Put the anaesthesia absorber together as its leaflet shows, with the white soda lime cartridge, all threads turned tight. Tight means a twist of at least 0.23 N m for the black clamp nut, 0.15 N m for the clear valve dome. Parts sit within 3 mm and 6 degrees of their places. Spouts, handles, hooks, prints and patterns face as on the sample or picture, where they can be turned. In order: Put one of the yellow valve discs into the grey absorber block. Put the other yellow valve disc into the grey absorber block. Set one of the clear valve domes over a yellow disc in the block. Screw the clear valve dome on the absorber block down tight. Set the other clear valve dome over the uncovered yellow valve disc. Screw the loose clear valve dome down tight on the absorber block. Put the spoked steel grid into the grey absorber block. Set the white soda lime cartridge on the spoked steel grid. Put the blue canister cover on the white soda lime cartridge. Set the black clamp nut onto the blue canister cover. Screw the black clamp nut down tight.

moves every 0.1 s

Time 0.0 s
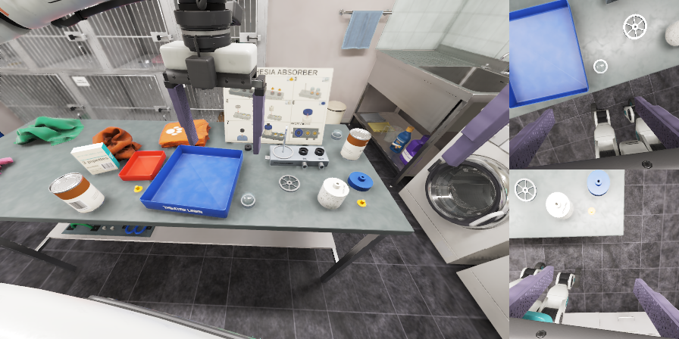C546 R592543297500600500598500479128e611481225 L483554324500600500598500479128e412504305

L500500500500500500460
L493502502500499500460
L482506505500497500460
L468513509500495500460
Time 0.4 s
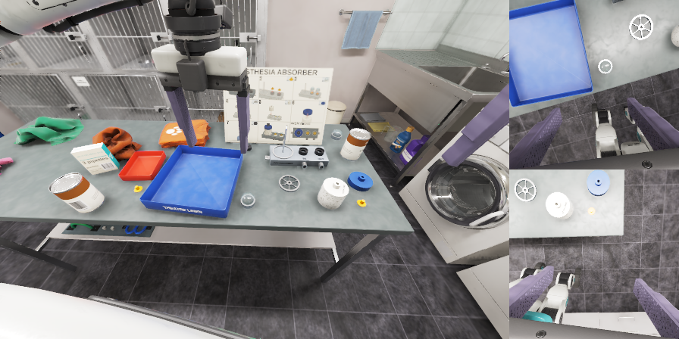C546 R591543297500600500598500479128e611481225 L477556326500600500598500482094e409505305

L457519512500493500460
L452524513500490500460
L451526514500489500468e464518482
L451527514500488500500e467517480
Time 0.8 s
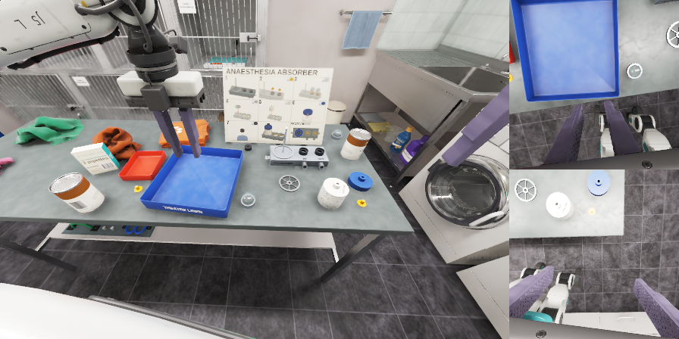C546 R592543297500600500598500479128e611481225 L456567332501600500600499498034e393514298

L451527513500488501500e471517480
L452528513500487501500
L452528514500487500500
L452528514500487500500
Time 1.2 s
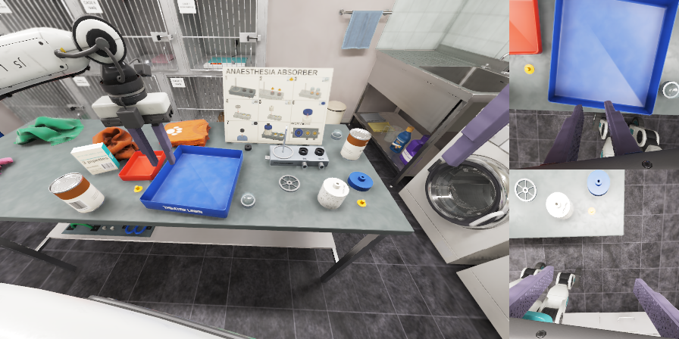C546 R592543297500600500598500479128e611481225 L434580338501600500598499517034e380522289

L452529513500486501500
L453530513500486501500
L454531513501487501500
L454531513501488501500
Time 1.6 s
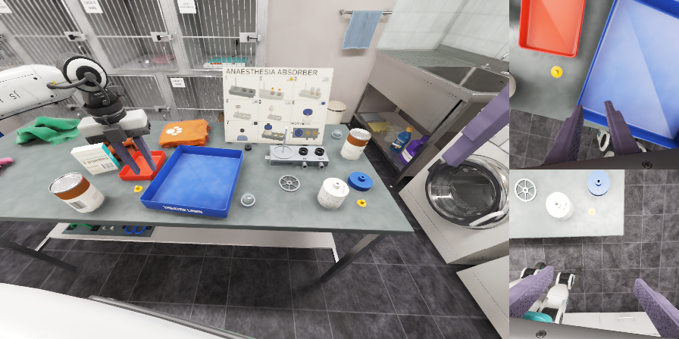C546 R592543297500600500598500479128e611481225 L413593344500600500593500538034e374529281

L454532513500489500500
L456534512500490500500
L459535511501490501500e498505496
L469530509501492501500
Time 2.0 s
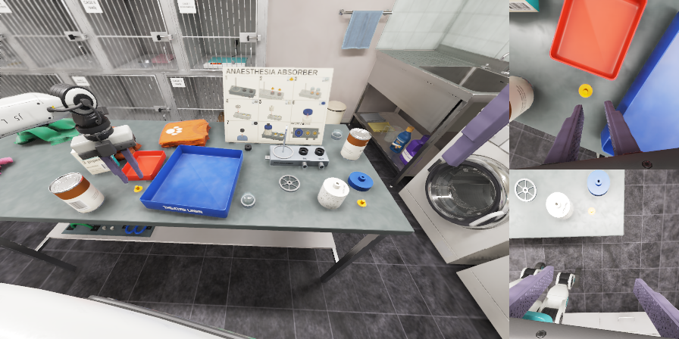C546 R592543297500600500598500479128e611481225 L394609349500600499586500552034e371532278

L482522506501496500500
L492514503501498500500
L497507502
L498503501
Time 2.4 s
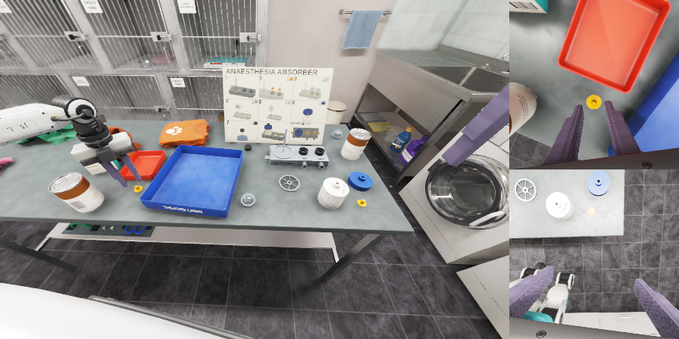C546 R592543297500600500598500479128e611481225 L391614350500600500584500554034e371534278

hold
hold
L501501500
L501509500
L500517500
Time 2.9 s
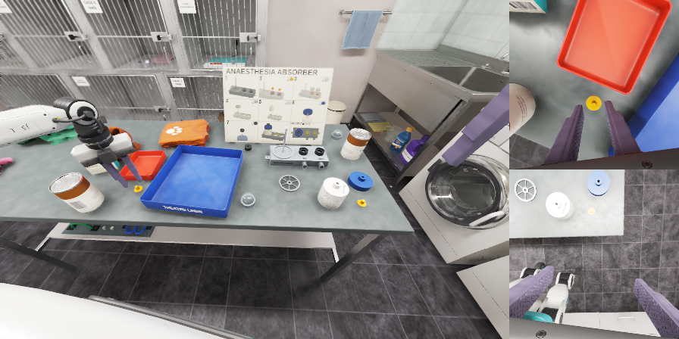C546 R592543297500600500598500479128e611481225 L391615350500600500584499554034e372534279

L500518500
L500515500
L500508500
hold
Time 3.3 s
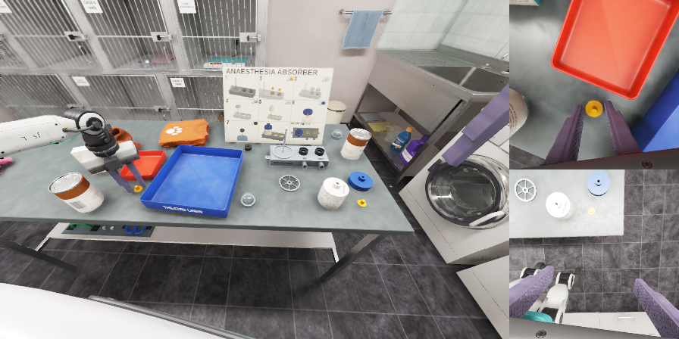C546 R592543297500600500598500479128e611481225 L391622350500600500584500554034e372535280

L500500500
L500500500500500500474
hold
hold
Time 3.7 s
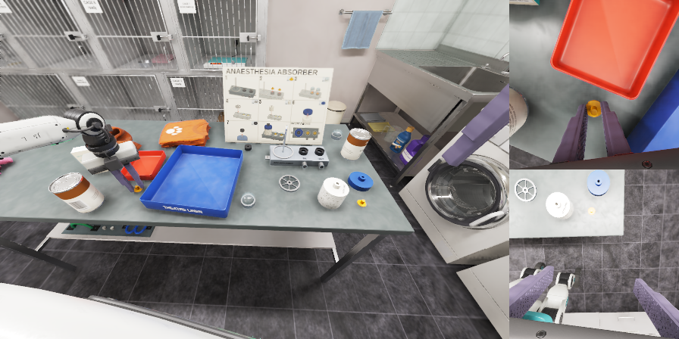C546 R592543297500600500598500479128e611481225 L391622350500600500584500554011e372535280

hold
hold
hold
L500490500
L501479499
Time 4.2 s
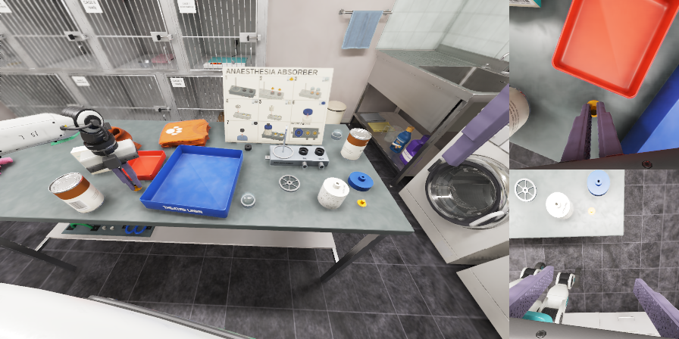C546 R592543297500600500598500479128e611481225 L391619350500600500584500554010e372535279

L505469494500498500500
L509462488500496500500
L514464481499495500500
L518471476499495500500
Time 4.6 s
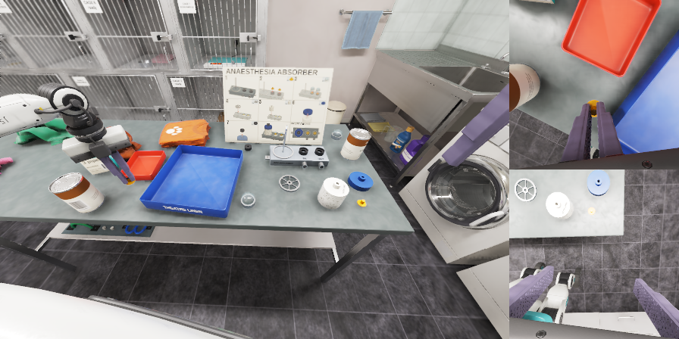C546 R592543297500600500598500479128e611481225 L396604344500600500581500559010e369533274

L516483479500496500500
L511494486
L506500493499499500500
hold
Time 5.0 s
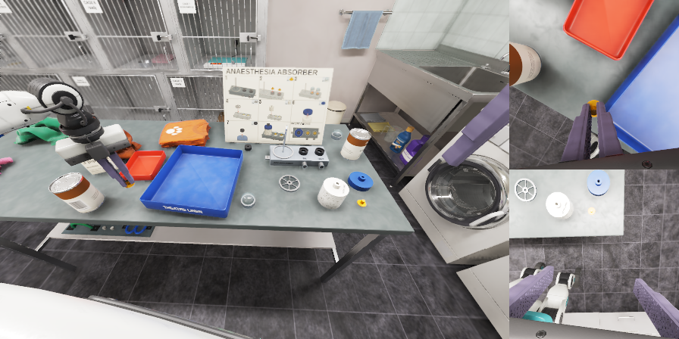C546 R592543297500600500598500479128e611481225 L400601338500600500579500562010e367533270

hold
L500500500
hold
B500500495
B500500486
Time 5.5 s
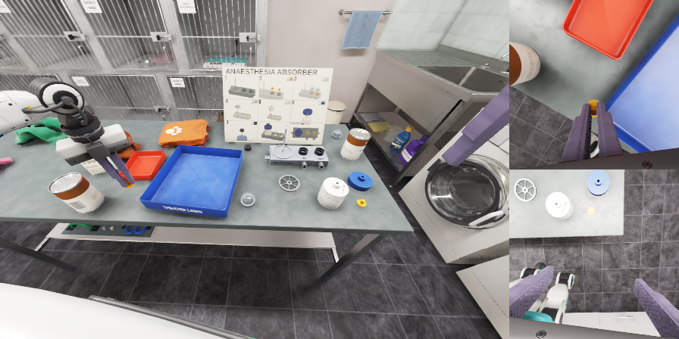C546 R592543297500600500598500479128e611481224 L400601338500600500579500562010e368533271

B500500477
B500500468
R501500499 L501500501 B500500459
B500500451
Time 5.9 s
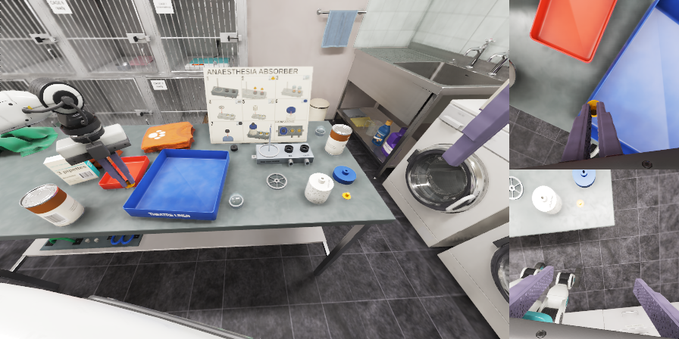C546 R592543297500600500598500479128e611481225 L400601338500600500579500562010e368533271

B500500443
B500500437
L501500500 B500500432
B500500428
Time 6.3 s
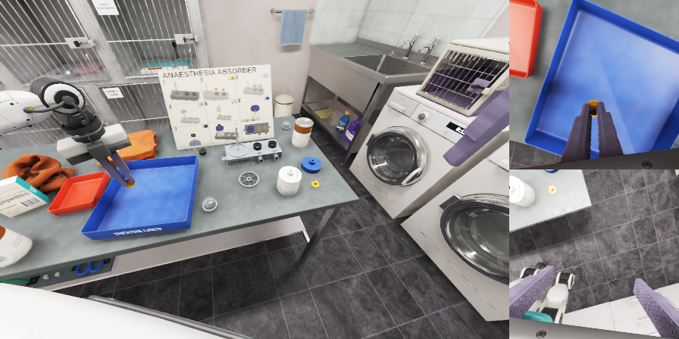C546 R592543297500600500598500479128e612481225 L400601339500600500579500562010e368533271

B500500425
R501500499 B500500423
B500500422
B500500422
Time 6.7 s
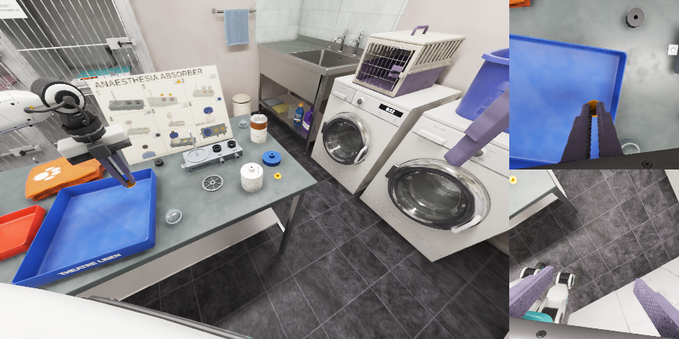C546 R592543297500600500598500479128e612481224 L400601339500600500579500562010e368533271

B500500423
B500500426
B500500430
B500500435
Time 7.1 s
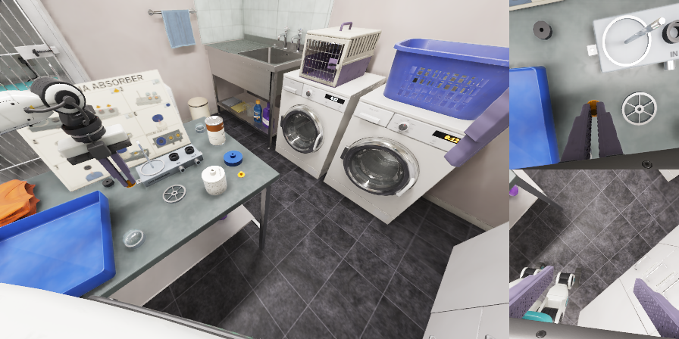C546 R592543297500600500598500479128e612481224 L400601339500600500579500562010e368533271

R499500500 B500500441
B500500448
R499500501 B500500456
L499500500 B500500464
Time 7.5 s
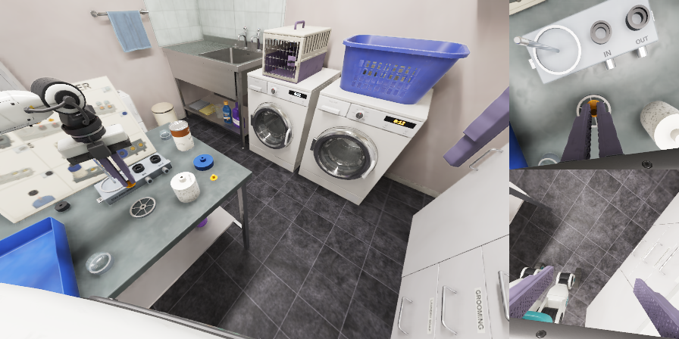C546 R592543297500600500598500479128e611481225 L400601339500600500579500562010e368533271

B500500473
L499500499 B500500482
R499500501 L499500499 B500500492
hold
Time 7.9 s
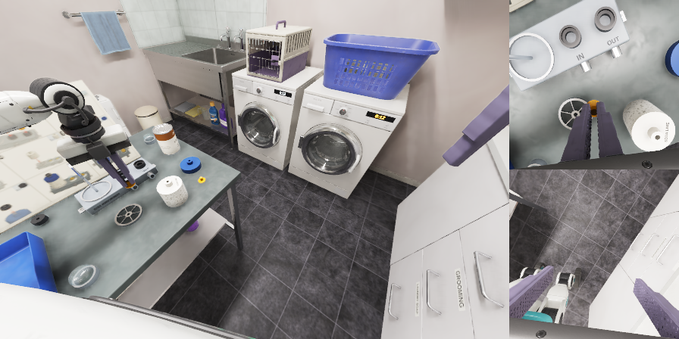C546 R592543297500600500598500479128e611481225 L400601338500600500579500562010e368533271

L499500500
hold
hold
hold
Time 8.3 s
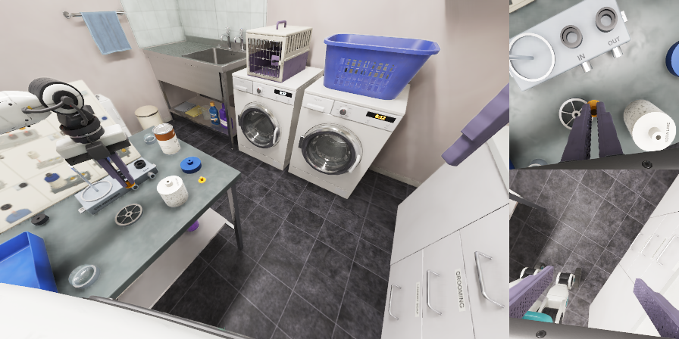C546 R591543297500600500598500479128e611481225 L400601338500600500579500562010e368533270

B504500502
B512500508
B524500516
B535501523
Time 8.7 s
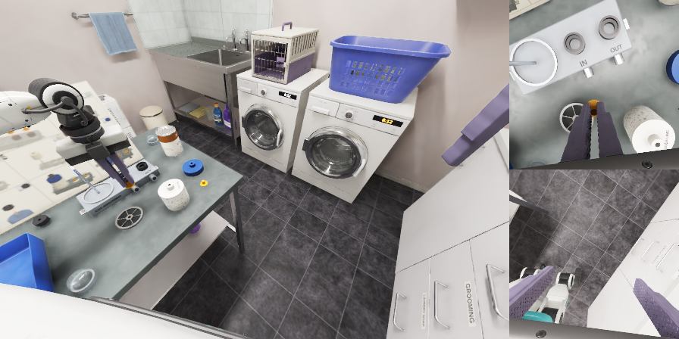C546 R591543297500600500598500479128e611481222 L400601338500600500579500562010e368533270

R500501503 B544501529
L499501500 B551502534
B558502538
B562502540
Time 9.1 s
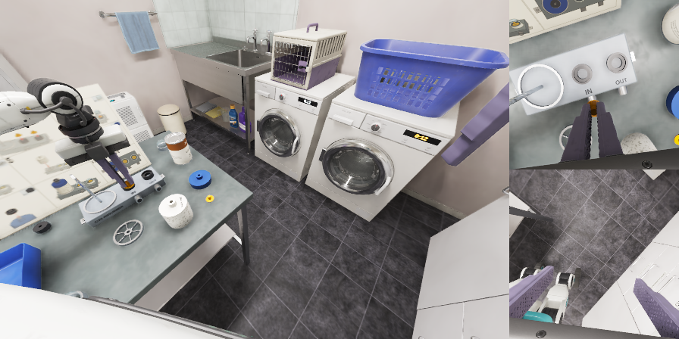C546 R591543298500600500598500479128e611481220 L400601338500600500579500562010e367533269

B564502542
B564503542
B562503541
B558502539
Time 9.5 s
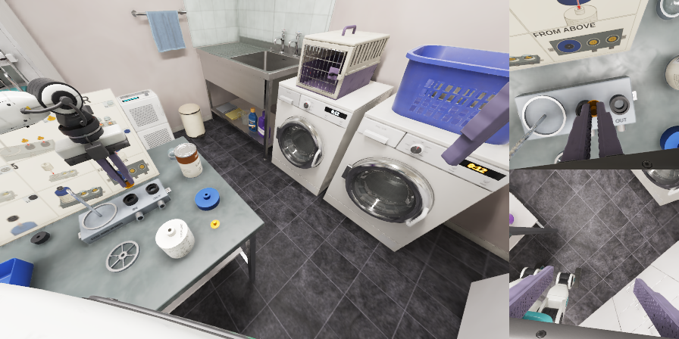C546 R591543297500600500598500479128e611481220 L400601338500600500579500562010e368533269

B553502535
B546501530
B537501525
B527501518
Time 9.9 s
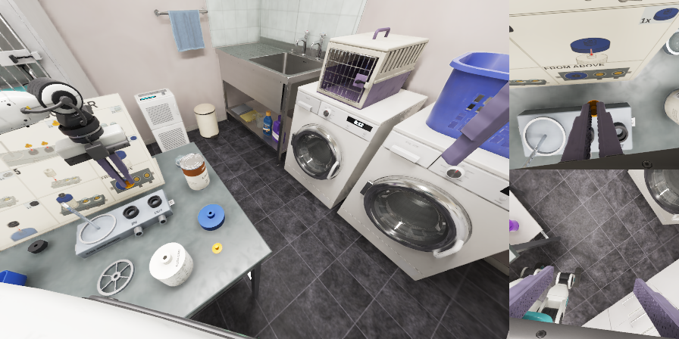C546 R591543297500600500598500479128e611481222 L400601338500600500579500562010e367533269

L500499500 B516500511
hold
L501499499
hold
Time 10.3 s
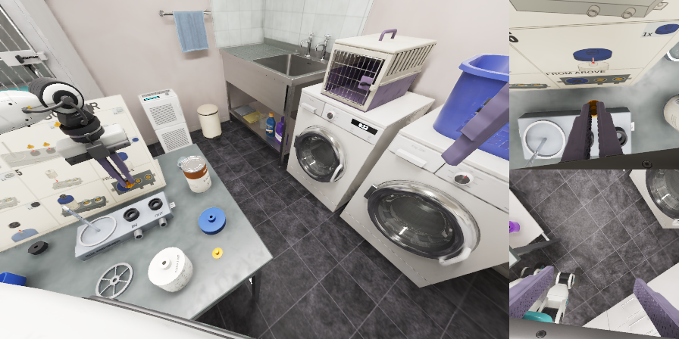C546 R591543297500600500598500479128e611481225 L400601338500600500579500562010e367533271

hold
hold
hold
hold
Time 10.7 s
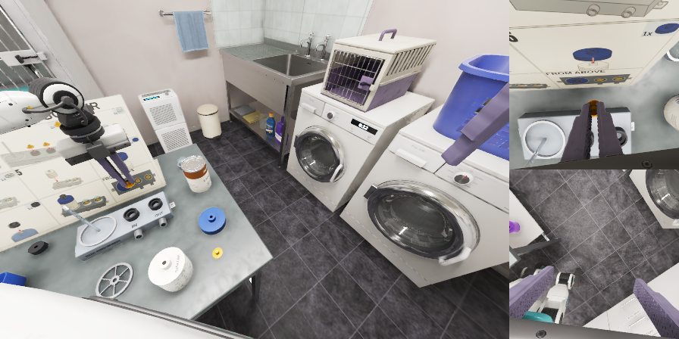C546 R591543297500600500598500479128e611481225 L400601338500600500579500562010e368533270

L502496493
L505492484
L508493473
L511499464
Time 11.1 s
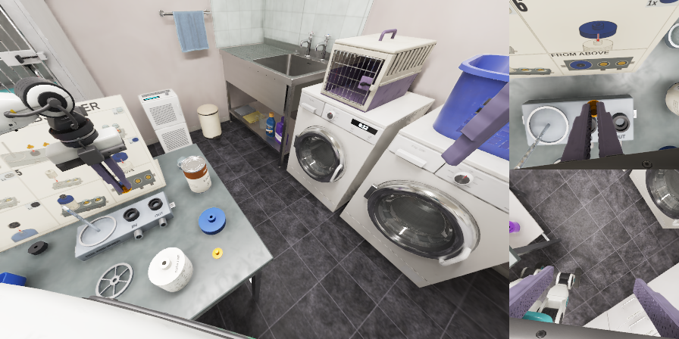C546 R591543297500600500598500479128e611481225 L403599329500600500579500562010e366534266

L512507462
L510513467
L506515480
L503514492
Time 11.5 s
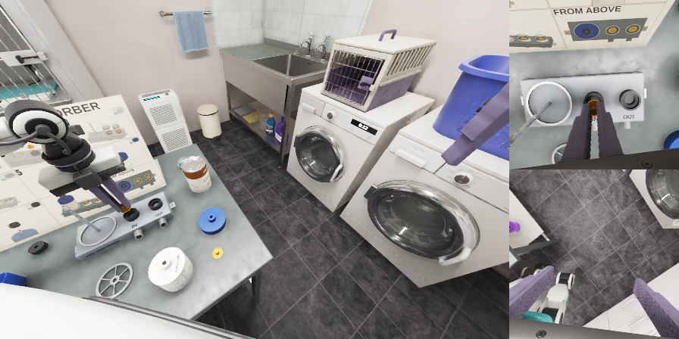C546 R591543297500600500598500479128e611481225 L406603318500600501579500562010e363536256

L501510498
L500505500500500499500
L500502500
hold
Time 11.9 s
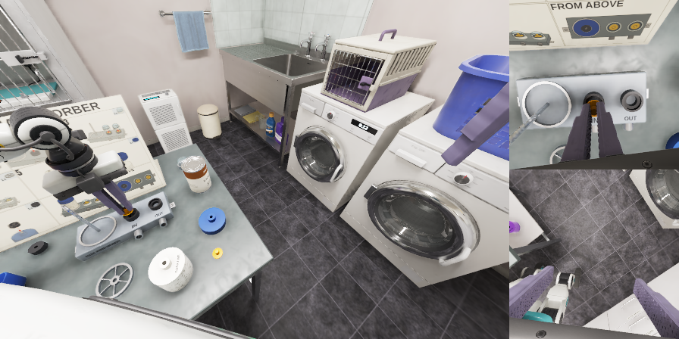C546 R591543297500600500598500479128e611481225 L406606317500600501579499562010e363536256

hold
hold
L499505501
L499511501
L500511501
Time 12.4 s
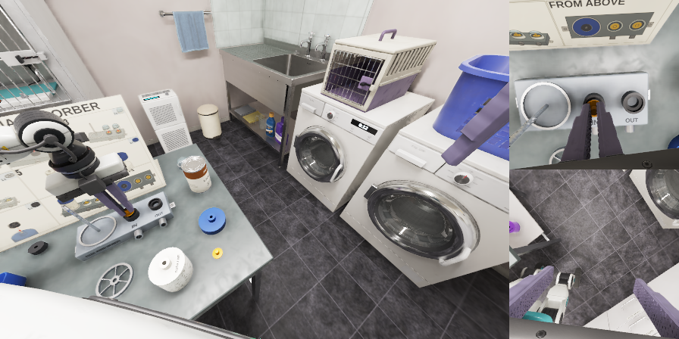C546 R591543297500600500598500479128e611481225 L406609318501600500579499562010e363536256

L500508501
hold
hold
hold
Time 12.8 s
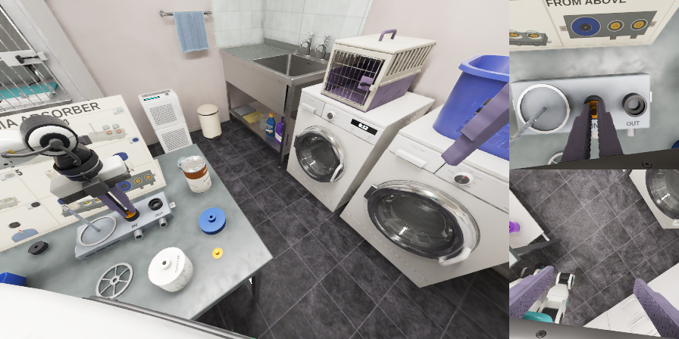C546 R591543297500600500598500479128e611481225 L406610318500600501579499562010e363536256

L500502500
L500502501
L499502500
hold
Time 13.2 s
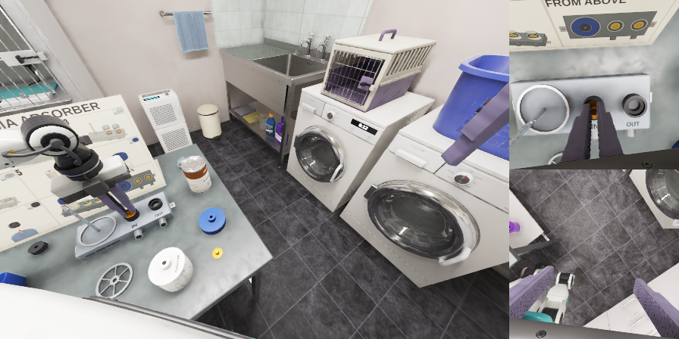C546 R591543297500600500598500479128e611481225 L406611318500600500579499562010e363536256

hold
L500500499
L500500498
L501500498
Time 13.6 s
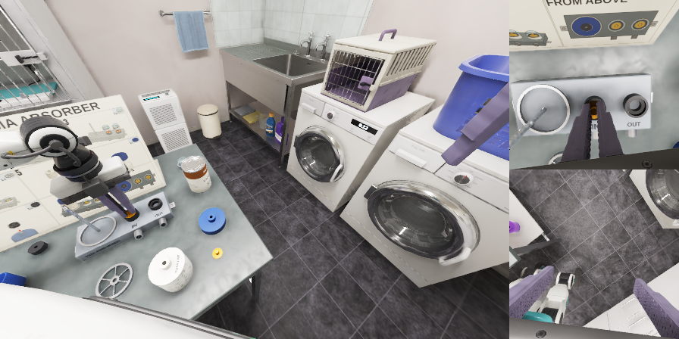C546 R591543297500600500598500479128e611481225 L406611318500600501579499562010e363536256

hold
hold
L500501499
L500502500499500500516
hold
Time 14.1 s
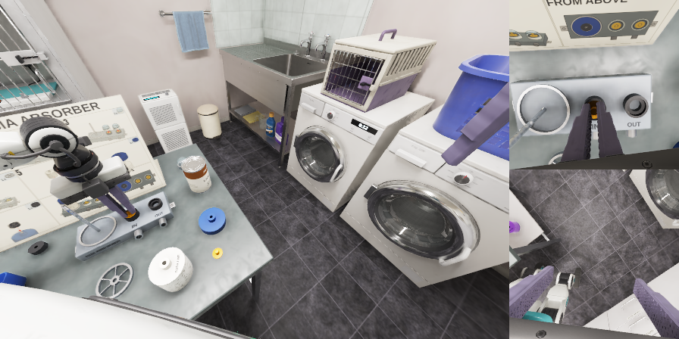C546 R591543297500600500598500479128e611481225 L406611318500600501579499562010e363536256

hold
hold
hold
hold
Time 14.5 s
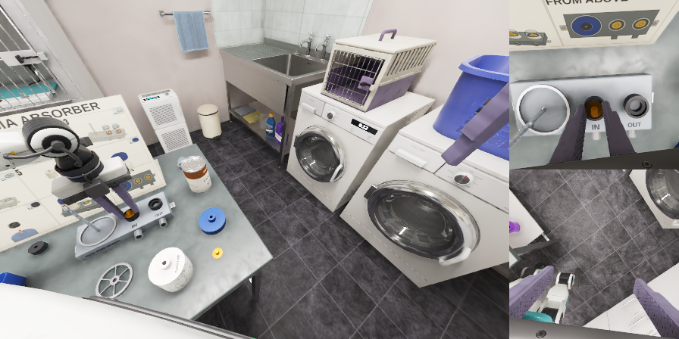C546 R591543297500600500598500479128e611481225 L406611318500600500579500562026e363536256

L502490503500500500507
L508482506
L525484507
L542491505
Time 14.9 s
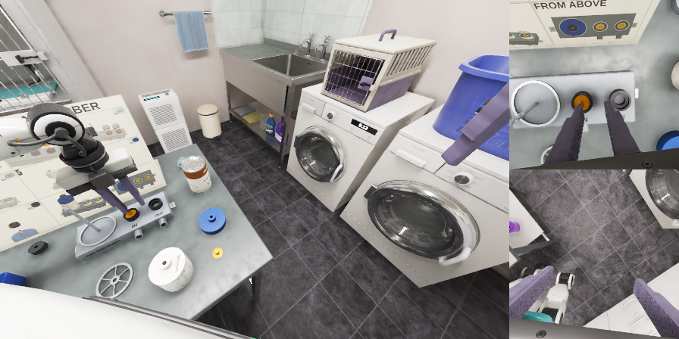C546 R591543297500600500598500479128e611481225 L414605320500600500579500562033e364535261

L551497499
L553501493e515493535
L553503488e518491535
L552505485
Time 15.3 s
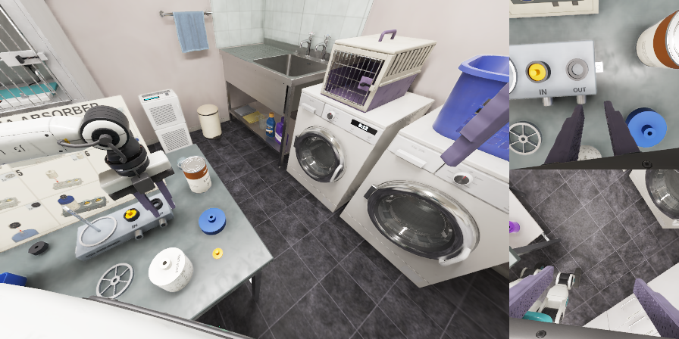C546 R591543297500600500598500479128e611481225 L437606316499600500579500562033e371532277

L551506483
L550507481
L549508478
L548509475e537499536
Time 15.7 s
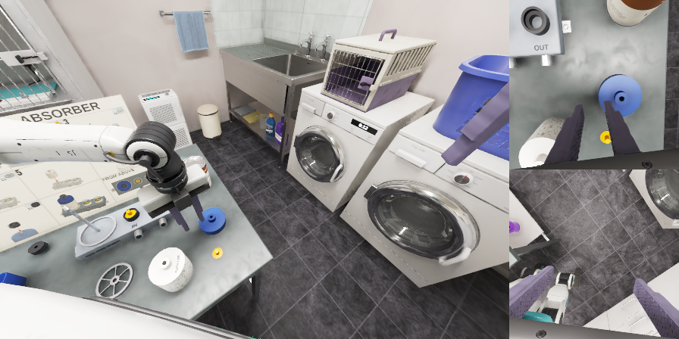C546 R591543297500600500598500479128e611481225 L459609307499600500579500562033e384532294

L543510473e538498532
L537510471e537502527
L523508476
L510506482
